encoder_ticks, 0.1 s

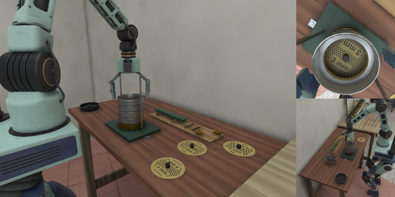R joints -50 18 -35 121 14 45 -44, 405 125 147, 0 0 -100, 76 -65 0, 138. Torso joints 320. Base. Camera -24 -561 373, 59 76 -27, 79 -62 -2
1483,2250,1645,3422,2211,2565,1546,138,320,0,0,2048

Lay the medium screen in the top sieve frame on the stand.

1481,2231,1637,3422,2195,2581,1553,138,320,0,0,2048
